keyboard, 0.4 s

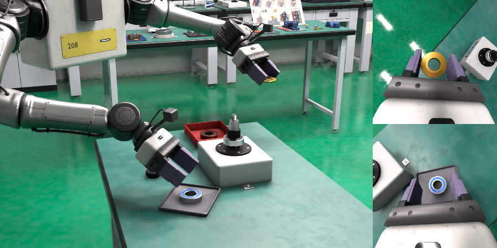R -11 450 986, 77 57 -30, -36 0 -93, 64. L 227 333 1376, 59 60 -53, -67 0 -74, 55. Base. Camera 521, -1 33 95, 100 2 0

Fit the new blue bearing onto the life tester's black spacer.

R> d1 f3 L> x10
